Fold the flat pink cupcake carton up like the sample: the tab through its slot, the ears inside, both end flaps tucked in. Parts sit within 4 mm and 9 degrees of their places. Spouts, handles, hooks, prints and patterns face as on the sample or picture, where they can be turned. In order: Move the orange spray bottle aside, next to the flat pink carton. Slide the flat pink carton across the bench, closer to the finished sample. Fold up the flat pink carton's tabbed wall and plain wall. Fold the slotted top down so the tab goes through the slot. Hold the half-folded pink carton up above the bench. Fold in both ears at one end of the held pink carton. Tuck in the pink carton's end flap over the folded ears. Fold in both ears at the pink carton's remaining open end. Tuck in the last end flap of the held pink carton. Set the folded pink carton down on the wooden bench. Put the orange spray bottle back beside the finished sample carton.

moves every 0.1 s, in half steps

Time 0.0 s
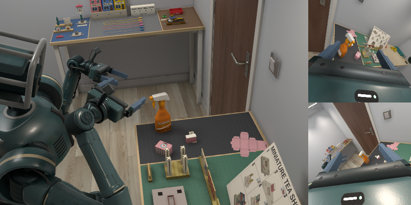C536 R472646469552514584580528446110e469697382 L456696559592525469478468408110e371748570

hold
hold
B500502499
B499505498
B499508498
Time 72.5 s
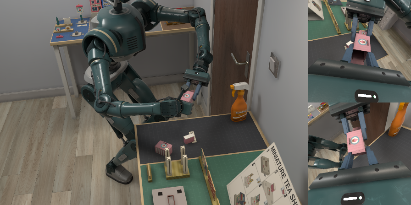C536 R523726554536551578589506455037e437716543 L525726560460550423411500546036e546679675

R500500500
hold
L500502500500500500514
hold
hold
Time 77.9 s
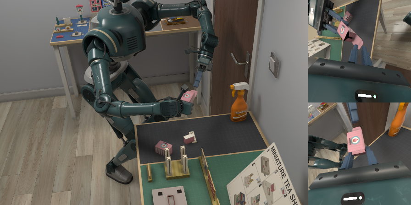C536 R523726554536551578589506455036e437716543 L535723578466576445508561579013e549670683

L506518515490536471500
L503520513493522484500
L502526510496510492500
L502528504
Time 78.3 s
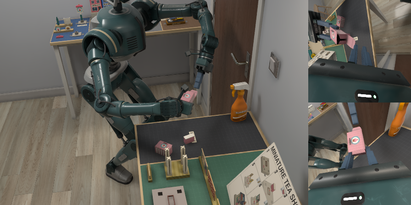C536 R523726554536551578589506455036e437716543 L536728581467578447532562571013e550673684

L500520503
hold
hold
hold
hold
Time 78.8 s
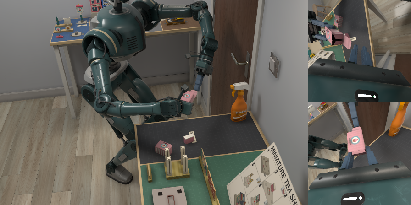C536 R523726554536551578589506455036e437716543 L536730581467578447532562571013e550674685

L493504489503500500500
L488506480
L488496480503500500500
L495480488
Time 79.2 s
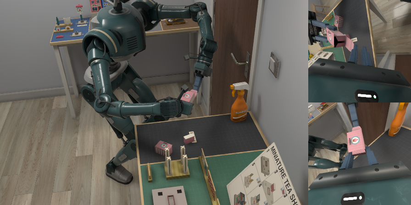C536 R523726554536551578589507455036e437716543 L534730578467579448532561573013e549674681

L495470488
L494468482
L491470477
L489476473
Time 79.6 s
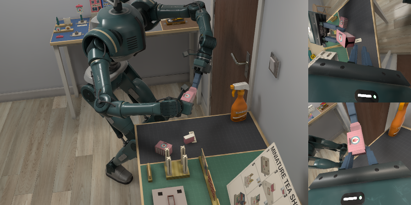C536 R523726554536551578589506455036e437716543 L532723573468579448532561573013e547672677

L488482471
L485490472
L488496477
L491500482
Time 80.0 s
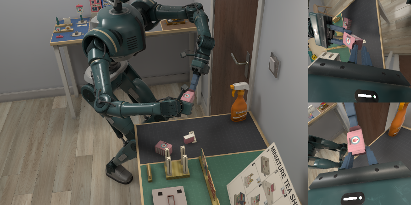C536 R523726554536551578589506455036e437716543 L530721568468579448532561573013e543671672

L493500486
L495500491
L495500493
L498502499
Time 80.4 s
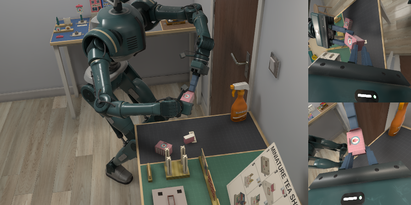C536 R523727553536551578589507455036e437716543 L529721566468579448532561573013e542671670

L502498507
L507494516
L512492523
L513494524
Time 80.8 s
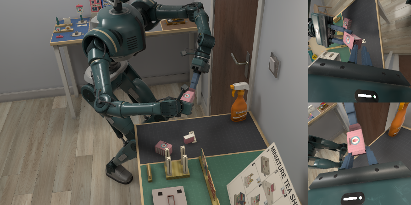C536 R523726554536551578589506455036e437716543 L531720570468579448532561573013e544671673

L515494526503500500500e509486523
L515494526
L507498516
hold
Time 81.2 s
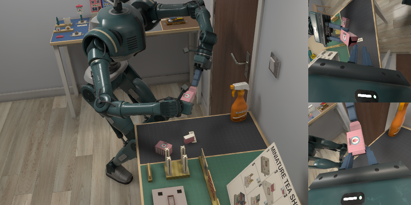C536 R523726554536551578589506455036e437716543 L533719574468580449532560573013e546669677

hold
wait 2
L498498499503500497500
L498498496507502495500
L498502493
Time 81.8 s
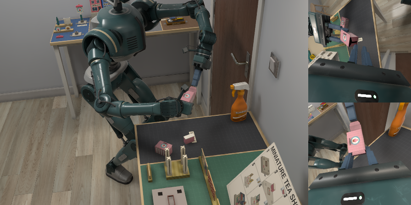C536 R523726554536551578589506455036e437716543 L533719574469582451534557574013e545668676

L498506493
L495504491
L493502486
L493504486
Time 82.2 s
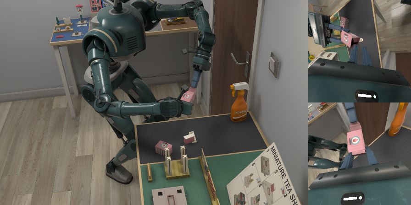C536 R523727554536551578589507455036e437716543 L532719571469582452534557575013e543668673

L493506489
L493502486
L491500482500500500496
L491498482
